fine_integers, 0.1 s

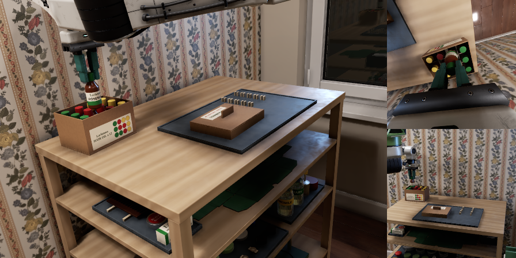R 892 146 204, 0 0 -100, 7 100 0, 23. Base. Camera 50 644 412, 64 -67 -38, -74 -66 -8
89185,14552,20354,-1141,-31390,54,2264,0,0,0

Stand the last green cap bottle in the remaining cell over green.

89147,14482,19512,-1138,-31393,59,31,9,5,1
